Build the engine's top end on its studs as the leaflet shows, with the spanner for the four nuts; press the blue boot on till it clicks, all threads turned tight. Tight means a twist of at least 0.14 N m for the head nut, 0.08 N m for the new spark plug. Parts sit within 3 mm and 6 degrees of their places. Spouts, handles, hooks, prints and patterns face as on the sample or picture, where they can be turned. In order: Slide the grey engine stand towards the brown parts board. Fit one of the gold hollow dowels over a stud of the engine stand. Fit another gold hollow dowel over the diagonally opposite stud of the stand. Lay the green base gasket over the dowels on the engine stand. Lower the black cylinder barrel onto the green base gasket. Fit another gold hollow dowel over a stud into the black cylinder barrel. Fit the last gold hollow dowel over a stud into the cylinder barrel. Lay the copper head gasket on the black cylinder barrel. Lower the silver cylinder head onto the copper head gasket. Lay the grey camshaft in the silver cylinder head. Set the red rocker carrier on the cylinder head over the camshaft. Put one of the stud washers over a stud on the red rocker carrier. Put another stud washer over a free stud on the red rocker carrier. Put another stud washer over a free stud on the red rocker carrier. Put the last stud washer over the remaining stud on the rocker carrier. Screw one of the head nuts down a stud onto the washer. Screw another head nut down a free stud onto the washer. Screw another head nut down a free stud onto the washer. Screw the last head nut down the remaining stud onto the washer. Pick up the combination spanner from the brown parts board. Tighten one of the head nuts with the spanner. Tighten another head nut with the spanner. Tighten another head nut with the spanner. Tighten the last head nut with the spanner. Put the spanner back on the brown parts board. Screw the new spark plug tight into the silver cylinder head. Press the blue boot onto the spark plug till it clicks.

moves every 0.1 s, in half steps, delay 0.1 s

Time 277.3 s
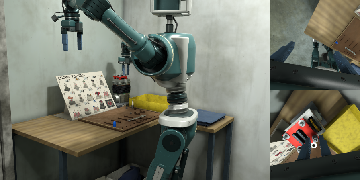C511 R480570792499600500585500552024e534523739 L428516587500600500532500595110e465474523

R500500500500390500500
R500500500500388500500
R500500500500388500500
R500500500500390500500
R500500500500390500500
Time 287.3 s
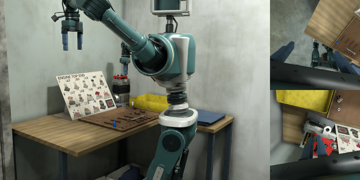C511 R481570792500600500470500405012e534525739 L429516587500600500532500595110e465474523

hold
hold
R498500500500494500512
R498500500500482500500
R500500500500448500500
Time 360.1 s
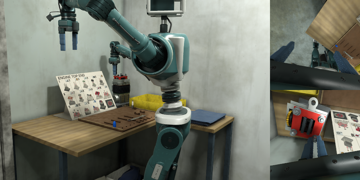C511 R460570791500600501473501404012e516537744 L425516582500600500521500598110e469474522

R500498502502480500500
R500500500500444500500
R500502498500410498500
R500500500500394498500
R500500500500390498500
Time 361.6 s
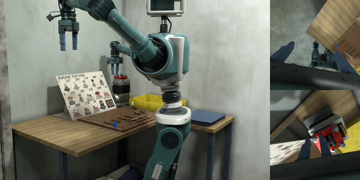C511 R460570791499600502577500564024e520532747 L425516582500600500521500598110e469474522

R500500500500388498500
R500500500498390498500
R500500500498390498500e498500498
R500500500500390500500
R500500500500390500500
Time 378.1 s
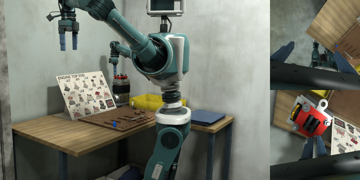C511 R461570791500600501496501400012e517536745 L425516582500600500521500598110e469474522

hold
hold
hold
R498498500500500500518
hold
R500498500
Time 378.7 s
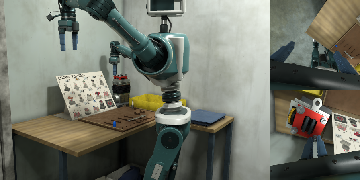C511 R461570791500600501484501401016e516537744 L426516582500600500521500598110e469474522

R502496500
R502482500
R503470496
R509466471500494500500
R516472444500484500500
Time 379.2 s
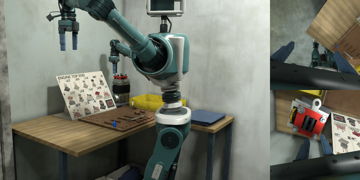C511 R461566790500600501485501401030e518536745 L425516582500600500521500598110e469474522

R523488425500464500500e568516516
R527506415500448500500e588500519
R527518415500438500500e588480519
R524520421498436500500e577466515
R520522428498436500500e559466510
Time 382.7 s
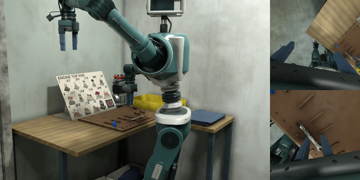C511 R493606683502600497440504580030e539555742 L425516582500600500521500598110e469474522

R516556452500454500500
R509548469500474500500
R505534485500490500500
R501518496
hold
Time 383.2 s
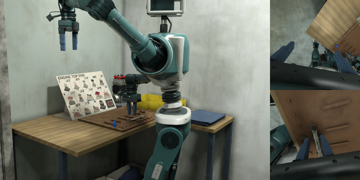C511 R496618674503600498420503560030e537563737 L425516582500600500521500598110e469474522

R500500500
hold
R500500500500500500492
R500508502
R500518502
R500522502
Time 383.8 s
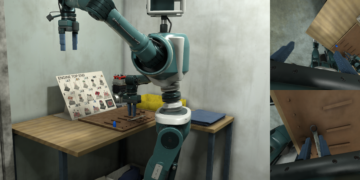C511 R496619674503600498420503560022e537563737 L425516582500600500521500598110e469474522

R500524500
R500522500
R500518500
R500510500
hold
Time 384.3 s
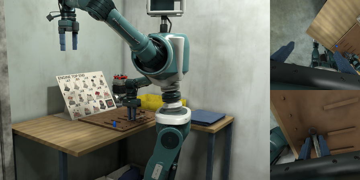C511 R496625674503600498420503560022e538565736 L425516582500600500521500598110e469474522

hold
R500500500500500500478
hold
hold
hold
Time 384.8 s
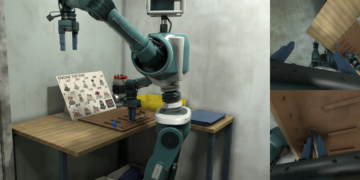C511 R496625674503600498420503560013e538565736 L425516582500600500521500598110e469474522

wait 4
R500498500
R500488500
R498474502
R495460503
R493448505
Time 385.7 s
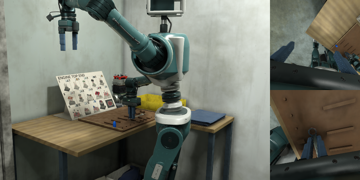C511 R495620674503600498420503560012e537563737 L425516582500600500521500598110e469474522

R482432513500498500500
R470422523500496500500
R455418535502492500500
R448418544502490500500
R442422553500488498500
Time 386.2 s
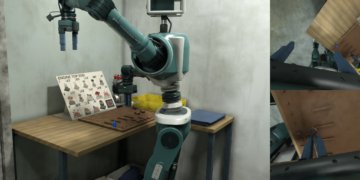C511 R488602680502600499417502556012e533557740 L425516582500600500521500598110e469474522

R441428561500486500500
R442434567500486500500
R443436571500484500500e489448518
R446440576502484500500e493444519
R450444581502484502500
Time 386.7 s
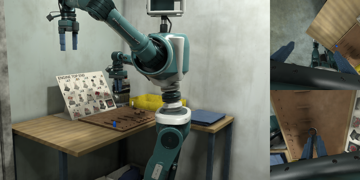C511 R471581700502600499410503543012e528542746 L425516582500600500521500598110e469474522

R453446585502484502500
R458448588502482500500e498460510
R466452592502482500500e504458511
R471454597500482502500e505470507
R477458601500482502500
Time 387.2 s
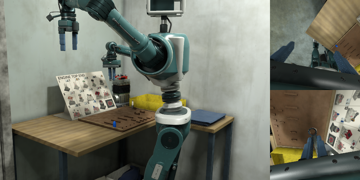C511 R460568724502600499404502528012e528533748 L425516581500600500521500598110e469474522

R484460603502480500500
R494464605502480500500
R500466606502482500500
R508472607502482500500
R516476606502482502500
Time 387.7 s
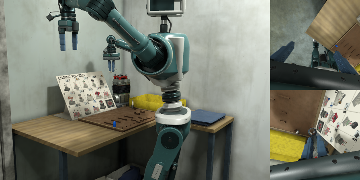C511 R459558752501600500401501511012e529529749 L425516582500600500521500598110e469474522

R526482606502484502500
R533486605504484501500
R541494602502486500500
R546500601502486500500
R552510596502488500500
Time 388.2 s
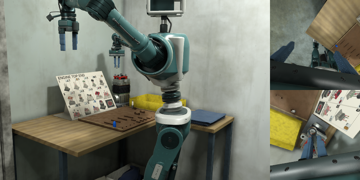C511 R468556780500600500400500497012e533525750 L425516582500600500521500598110e469474522

R556518589502488500500
R552530574502490500500
R542538554502494500500
R525538533502496498500
R512532514
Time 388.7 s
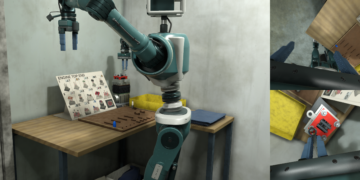C511 R480564798500600501401500490012e537525751 L425516582500600500521500598110e469474522

R504518503
hold
hold
hold
R498502500
R498506500
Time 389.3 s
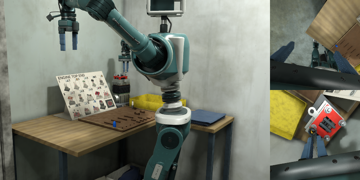C511 R480566798500600501401500489012e538525751 L425516582500600500521500598110e469474522

R498508500
R498508500500502502500
R498510500
R500510500
R500506500
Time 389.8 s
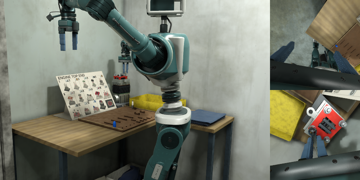C511 R480569798499600501400499490012e538526751 L425516582500600500521500598110e469474522

R500504500
hold
hold
R500502500
hold
R500502500
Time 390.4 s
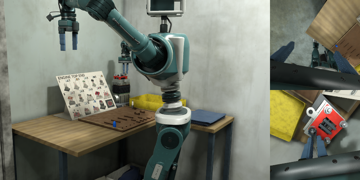C511 R480570798499600501400499490012e538526751 L425516582500600500521500598110e469474522

R500502500
R500502500
R500504500
R500506500
R500506500
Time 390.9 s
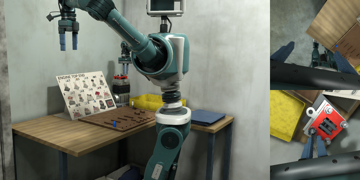C511 R480571798499600501400499490012e538526751 L425516582500600500521500598110e469474522

R500504500
hold
hold
hold
R502500500502506500500
R502500500502512500500
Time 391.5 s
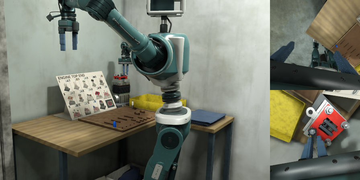C511 R480571798499600501400499491012e539527751 L425516582500600500521500598110e469474522

R504498501500518500500
R506498501500524500500
R506500499500530500500
R506500499500536500500
R506500499500536500500
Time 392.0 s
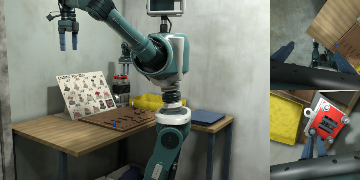C511 R481571798499600501400499509012e540526751 L425516582500600500521500598110e469474522

R507500497500536500500
R507500497500536500500
R507500497500536502500
R507500497502536502500
R507498497500538500500
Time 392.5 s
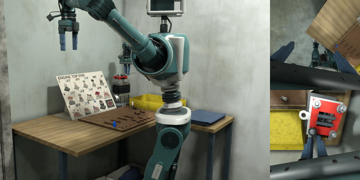C511 R484572798500600501411499545012e543526751 L425516582500600500521500598110e469474522

R505500495500538500500
R505500495500538502500
R505500495500536502500
R503500494500536500500
R503500494500538502500
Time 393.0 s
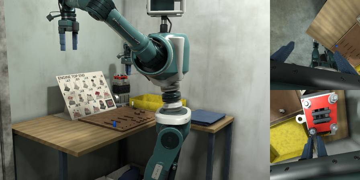C511 R485572796500600501431499572012e546525751 L426516582500600500521500598110e469474522

R503500494500538502500
R503500492500538502500
R501500492500538502500
R501500494500534500500
R501500496500528500500
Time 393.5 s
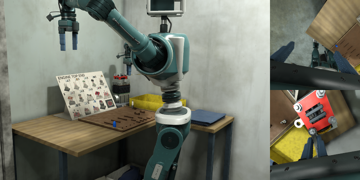C511 R487572795499600501455499590012e548524751 L425516582500600500521500598110e469474522

R499500496502522500500
R498500498502516502500
R498500498500510502500
R498500500500506500500
hold
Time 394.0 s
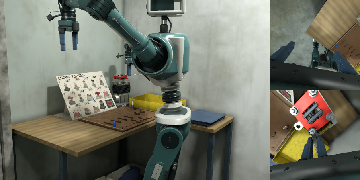C511 R487572794499600501470499596012e549523751 L426516582500600500521500598110e469474522

hold
R498498502500496500500
R497494504500490500500
R497480504
R495466503500494500500
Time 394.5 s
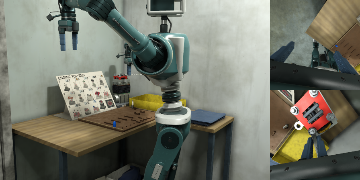C511 R487570794500600501467499594012e548523751 L425516582500600500521500598110e469474522

R490462509500488502500
R485468516500476500500
R478478525500460498500
R471488529502448498500
R468496531502442500500
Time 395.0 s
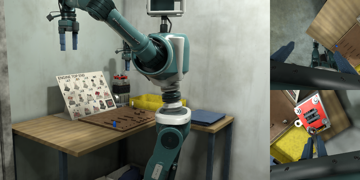C511 R482563799499600501442499581012e538525751 L425516582500600500521500598110e469474522

R470502531500440498500
R472506532500444498500
R473510530502452498500
R480514523502466500500
R487514514502480500500
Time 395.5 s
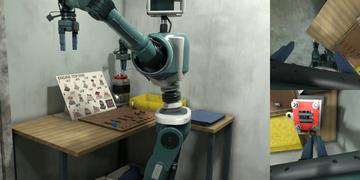C511 R475565806499600501412499547012e521523748 L425516582500600500521500598110e469474522

R495508507
hold
hold
R502500500500498500500
hold
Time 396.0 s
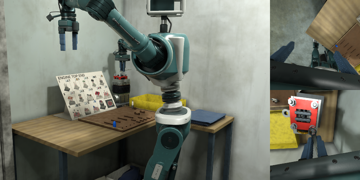C511 R474566807499600501410499544012e519523747 L425516582500600500521500598110e469474522

hold
R500500500
R500504500
R500506500
R500508500
R502508500500500502500
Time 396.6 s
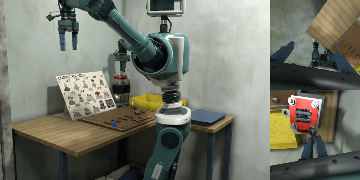C511 R474567807499600501410499543012e519523747 L425516582500600500521500598110e469474522

R502508500
R500508500
R498506500
hold
R500502500
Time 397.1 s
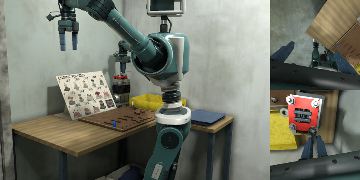C511 R474569807499600501410498543012e520524747 L425516582500600500521500598110e469474522

hold
hold
R500502500
hold
hold
R500504500
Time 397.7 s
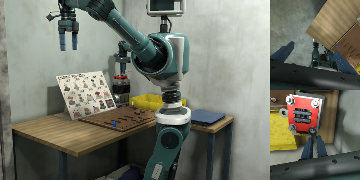C511 R474570807498600501410498543012e520525747 L425516582500600500521500598110e469474522

R500506500
R500506500
R500504500
hold
hold
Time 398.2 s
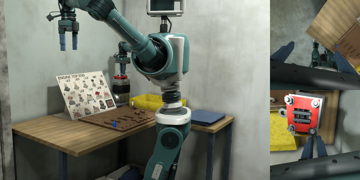C511 R474571807499600501410498543012e520525747 L425516582500600500521500598110e469474522

R500500500
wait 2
R502500500500504500500
R502500498500512500500
R504500499500520500500
R505500497500524500500
R507500497500528500500
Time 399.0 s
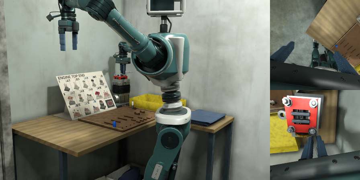C511 R475571807498600501415498552012e522526748 L425516582500600500521500598110e469474522

R507500495500534500500
R507500495500536500500
R507500495500536500500
R505500495500536500500
R505500495500536500500
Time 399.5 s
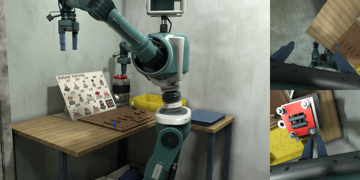C511 R476571806498600501433498574012e525527749 L425516582500600500521500598110e469474522

R505500495500536500500
R505500495500536500500
R503500492502536500500
R503500492502538500500
R501500492500538502500
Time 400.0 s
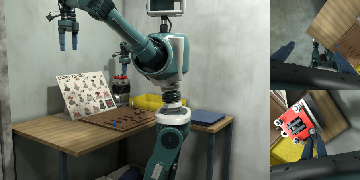C511 R477571804499600502464498593012e530528749 L425516582500600500521500598110e469474522

R501500494500536502500
R501500494500536502500
R501500494500538502500
R499500492500540502500
R499500494500538502500
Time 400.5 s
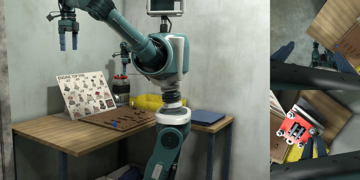C511 R478571802499600501493499600012e532529750 L425516582500600500521500598110e469474522

R499500494500534502500
R499500496502530500500
R498500498502522500500
hold
R500500500500508500500
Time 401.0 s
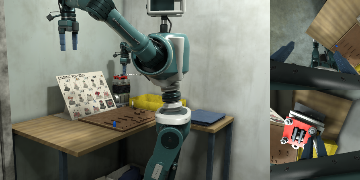C511 R478571800499600502519499598012e534529750 L426516582500600500521500598110e469474522

R500500500500508502500
R500500500500508500500
R498500500500508500500
hold
hold
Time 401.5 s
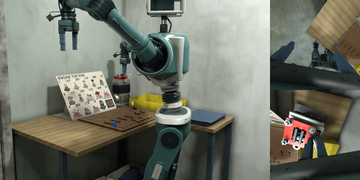C511 R478571800498600502522499598012e534529750 L425516582500600500521500598110e469474522

R500498502500498500500
R499496504500492500500
R499482504
R500468502
R499462494
